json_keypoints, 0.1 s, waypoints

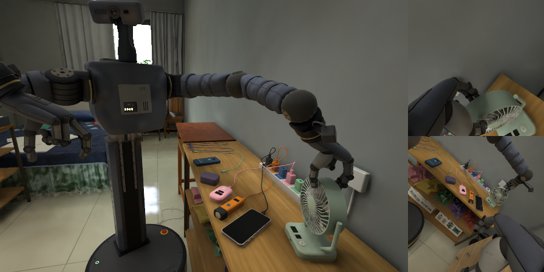R 401 -270 274, 0 0 -100, 29 96 0, 80, tips 15 -1 124, 24 94 125, 6 94 125, -10 40 66, -22 39 59. L 742 263 192, -9 7 -99, -60 -80 0, 41, tips 15 -19 124, 24 -74 125, 6 -75 125, -10 -41 58, -21 -41 52. Base. Camera 922 -268 442, -77 58 -28, 60 80 3
{"right": {"points": [401.1, -270.4, 393.5, 386.7, -318.3, 273.4, 416.2, -222.2, 273.7], "thumb": [14.7, -1.2, 124.2], "index": [23.7, 94.4, 125.4], "middle": [6.2, 94.1, 125.2], "ring": [-10.0, 40.1, 65.8], "little": [-21.7, 38.9, 59.3]}, "left": {"points": [752.8, 254.5, 311.1, 723.4, 238.9, 191.9, 760.1, 287.3, 192.0], "thumb": [14.9, -18.8, 124.0], "index": [23.7, -74.3, 125.4], "middle": [6.4, -74.6, 124.9], "ring": [-9.7, -41.3, 57.7], "little": [-21.5, -40.8, 52.2]}, "base": [0.0, 0.0, 0.000]}

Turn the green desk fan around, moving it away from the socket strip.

{"right": {"points": [400.7, -270.6, 394.0, 386.6, -319.2, 274.2, 415.3, -222.8, 273.9], "thumb": [14.7, -1.6, 124.3], "index": [23.6, 94.1, 125.3], "middle": [6.2, 94.3, 125.2], "ring": [-10.0, 40.1, 65.7], "little": [-21.3, 39.0, 59.3]}, "left": {"points": [751.9, 255.1, 317.3, 727.9, 244.9, 197.9, 755.6, 281.3, 198.0], "thumb": [16.9, -39.4, 119.0], "index": [22.7, -63.9, 123.3], "middle": [5.5, -64.7, 122.1], "ring": [-9.7, -42.0, 56.3], "little": [-21.4, -41.5, 50.7]}, "base": [0.0, 0.0, -0.001]}
